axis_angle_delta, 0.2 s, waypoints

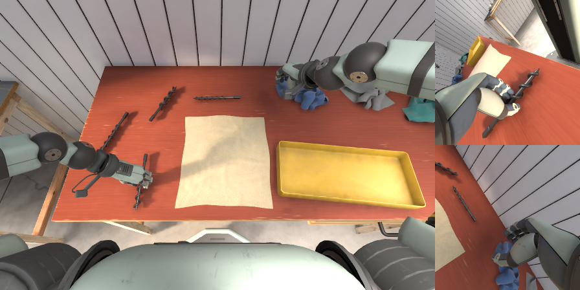R 573 -199 1031, 13 4 -99, 96 26 14, 42, tips 13 12 104, 18 67 105, 3 67 105, -10 67 102. L 318 247 867, 0 0 -100, 7 100 0, 19, tips 13 -23 104, 17 -55 105, 3 -55 105, -10 -52 102. Base. Head 0 62. Camera 118 1 1514, 47 0 -88, 0 -100 0

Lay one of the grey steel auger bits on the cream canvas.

right position: 0.0 0.0 0.0; thumb: 0.0 0.0 0.0; index: 0.0 0.0 0.0; middle: 0.0 0.1 0.0; ring: 0.0 0.0 0.0
left position: 0.0 -0.1 0.4; gripper: 0.8; thumb: 0.0 -0.8 -0.2; index: 0.0 0.4 -0.1; middle: 0.0 0.1 -0.1; ring: -0.1 0.2 0.0
base: 0.0 0.0 0.0
head: 0.1 -0.1
